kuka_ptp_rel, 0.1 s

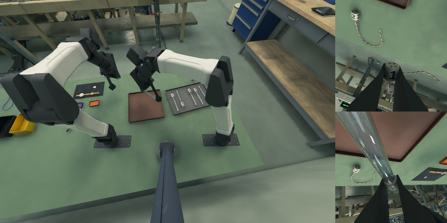R joints 58 29 70 48 90 13, 314 128 133, 29 47 -83, -73 67 12, 17. L joints -2 -6 105 50 82 12, 393 279 156, 51 -12 -85, -14 96 -22, 18. Camera -95 -1 627, 48 -1 -88, -2 -100 0

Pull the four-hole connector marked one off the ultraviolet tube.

R: PTP_REL {A1 1.17, A2 2.47, A3 -1.10, A4 -1.89, A5 1.66, A6 -1.49}
R: GRIP(7.2)
L: PTP_REL {A1 -1.22, A2 -2.09, A3 4.69, A4 -2.80, A5 1.16, A6 -3.67}
L: GRIP(7.9)
